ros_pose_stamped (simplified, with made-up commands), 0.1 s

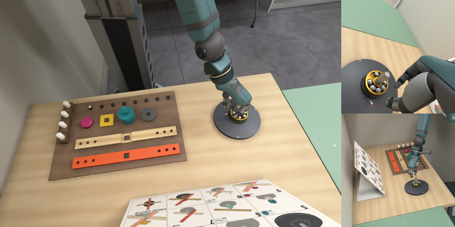R 435 542 86, 0 1 -100, 59 81 1, 12, tips 15 28 124, 15 66 125, 7 43 71. Base. Camera 774 392 605, -51 -9 -86, -9 99 -5
pose: {position: {x: 0.4351, y: 0.5424, z: 0.0864}, orientation: {x: 0.310, y: 0.951, z: 0.003, w: 0.001}}
gripper: {position: 0.0123}
thumb: {thumb_x: 0.0153, thumb_y: 0.0276, thumb_z: 0.1242}
index: {index_x: 0.0152, index_y: 0.0664, index_z: 0.1253}
middle: {middle_x: 0.0066, middle_y: 0.0433, middle_z: 0.0714}
base: {forward: 0.0000, left: 0.0000, turn_left: 0.000}

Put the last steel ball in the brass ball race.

pose: {position: {x: 0.4328, y: 0.4923, z: 0.0881}, orientation: {x: 0.331, y: 0.944, z: 0.003, w: 0.001}}
gripper: {position: 0.0127}
thumb: {thumb_x: 0.0154, thumb_y: 0.0272, thumb_z: 0.1242}
index: {index_x: 0.0151, index_y: 0.0665, index_z: 0.1253}
middle: {middle_x: 0.0066, middle_y: 0.0433, middle_z: 0.0731}
base: {forward: 0.0002, left: 0.0000, turn_left: 0.000}
